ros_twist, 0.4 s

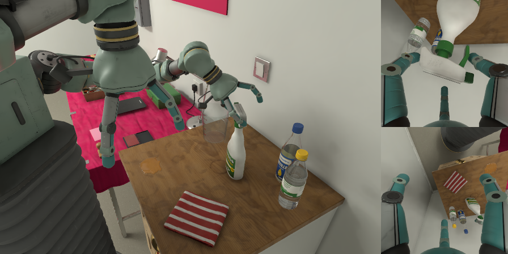R 452 7 425, 0 0 -100, 0 100 0, 142, tips 0 -82 147, 71 41 147, -71 41 147. L 615 415 256, 68 8 -73, -64 54 -54, 102, tips 0 59 147, 52 -30 146, -50 -29 147. Camera 662 -305 675, -26 78 -56, 95 30 -2

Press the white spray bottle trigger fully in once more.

right_twist: {linear: {x: 0.000, y: 0.000, z: 0.000}, angular: {x: 0.00, y: 0.00, z: 0.00}}
right_gripper: {position: 0.142}
right_thumb: {thumb_x: 0.000, thumb_y: 0.000, thumb_z: 0.000}
right_index: {index_x: 0.000, index_y: 0.000, index_z: 0.000}
right_middle: {middle_x: 0.000, middle_y: 0.000, middle_z: 0.000}
left_twist: {linear: {x: -0.001, y: -0.002, z: -0.008}, angular: {x: 0.00, y: 0.00, z: -0.02}}
left_gripper: {position: 0.053}
left_thumb: {thumb_x: 0.000, thumb_y: -0.056, thumb_z: -0.005}
left_index: {index_x: -0.064, index_y: 0.038, index_z: -0.008}
left_middle: {middle_x: 0.064, middle_y: 0.038, middle_z: -0.010}
